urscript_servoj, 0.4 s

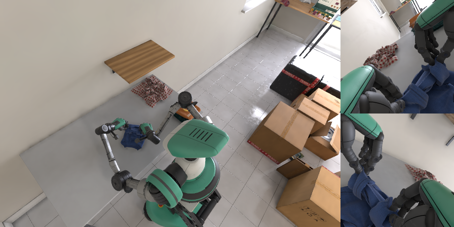R joints 114 19 -108 122 45 -103 130, 485 -17 83, 31 -4 -95, 86 -42 30, 0, tips 17 44 122, 23 59 125, 4 59 125, -12 53 122, -28 55 110. L joints 61 19 -25 77 84 -87 -51, 585 52 88, -5 -32 -95, -13 94 -31, 0, tips 17 -46 122, 18 -60 126, 5 -55 124, -13 -51 121, -28 -54 110. Torso joints 163. Base. Camera -17 412 1225, 33 -49 -80, -73 -67 11
servoj([1.9917, 0.3394, -1.8935, 2.1303, 0.7878, -1.7969, 2.2759]) # right
rq_move(255) # right
set_thumb([0.017, 0.044, 0.122]) # right
set_index([0.023, 0.059, 0.125]) # right
set_middle([0.004, 0.059, 0.125]) # right
set_ring([-0.012, 0.053, 0.122]) # right
set_little([-0.028, 0.055, 0.110]) # right
servoj([1.0666, 0.3354, -0.4372, 1.3444, 1.4600, -1.5177, -0.8821]) # left
rq_move(255) # left
set_thumb([0.017, -0.046, 0.122]) # left
set_index([0.018, -0.060, 0.126]) # left
set_middle([0.005, -0.055, 0.124]) # left
set_ring([-0.013, -0.051, 0.121]) # left
set_little([-0.028, -0.054, 0.110]) # left
set_torso([0.163])
set_base([0.000, 0.000, 0.0000])

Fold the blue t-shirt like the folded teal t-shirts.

servoj([1.9530, 0.2092, -1.9539, 2.0937, 0.7308, -1.8639, 2.3718]) # right
set_thumb([0.019, 0.069, 0.108]) # right
set_index([0.020, 0.040, 0.117]) # right
set_middle([0.004, 0.051, 0.121]) # right
servoj([0.9578, 0.3821, -0.3743, 1.3867, 1.5220, -1.5041, -0.9599]) # left
set_thumb([0.019, -0.071, 0.108]) # left
set_index([0.020, -0.038, 0.117]) # left
set_middle([0.005, -0.049, 0.121]) # left
set_ring([-0.013, -0.052, 0.121]) # left
set_torso([0.164])
set_base([0.000, 0.000, 0.0003])
